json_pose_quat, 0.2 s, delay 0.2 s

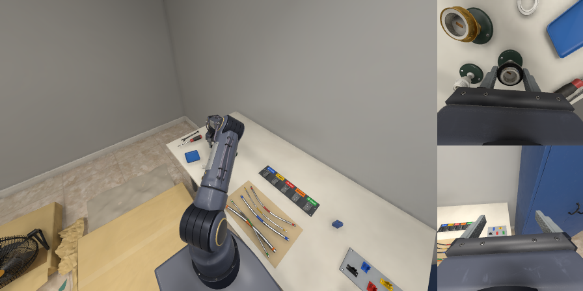R 247 -390 568, 93 -3 -37, 0 -100 9, 110. L 405 662 69, 0 0 -100, -53 85 0, 54. Base. Head 55 45. Camera 18 68 799, 41 58 -71, 82 -58 0
{"right": {"position": [0.247, -0.390, 0.568], "rotation": [0.036, 0.827, 0.023, 0.560], "gripper": 0.110}, "left": {"position": [0.405, 0.662, 0.069], "rotation": [0.001, -0.277, 0.961, -0.002], "gripper": 0.054}, "base": [0.000, 0.000, 0.000], "head": [0.957, 0.786]}

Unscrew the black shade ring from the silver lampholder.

{"left": {"position": [0.405, 0.662, 0.068], "rotation": [-0.001, -0.690, 0.723, -0.002], "gripper": 0.046}, "head": [0.955, 0.786]}
